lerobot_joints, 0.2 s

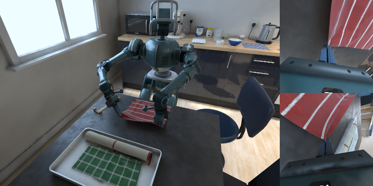R joints 65 37 -71 80 -86 48 -124, 600 -93 51, 32 65 -69, 31 61 73, 2. L joints 98 12 -124 44 -59 84 -64, 589 177 56, -17 5 -98, -98 -2 17, 2. Torso joints 275. Base. Camera 1261 316 705, -78 -32 -54, -38 93 0
{"right_j1.pos": 65.0, "right_j2.pos": 37.3, "right_j3.pos": -70.7, "right_j4.pos": 79.5, "right_j5.pos": -85.9, "right_j6.pos": 48.3, "right_j7.pos": -123.5, "right_grip.pos": 2, "left_j1.pos": 97.7, "left_j2.pos": 12.1, "left_j3.pos": -123.8, "left_j4.pos": 44.5, "left_j5.pos": -59.1, "left_j6.pos": 84.2, "left_j7.pos": -63.8, "left_grip.pos": 2, "t1.pos": 275.1, "forward.pos": 0.0, "left.pos": 0.0, "turn_left.pos": 0.0}

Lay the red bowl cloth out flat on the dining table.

{"right_j1.pos": 65.0, "right_j2.pos": 33.3, "right_j3.pos": -71.5, "right_j4.pos": 72.3, "right_j5.pos": -86.6, "right_j6.pos": 48.5, "right_j7.pos": -125.9, "right_grip.pos": 0, "left_j1.pos": 94.5, "left_j2.pos": 10.2, "left_j3.pos": -123.8, "left_j4.pos": 39.8, "left_j5.pos": -61.0, "left_j6.pos": 79.9, "left_j7.pos": -65.9, "left_grip.pos": 0, "t1.pos": 275.1, "forward.pos": 0.0, "left.pos": 0.0, "turn_left.pos": 0.0}
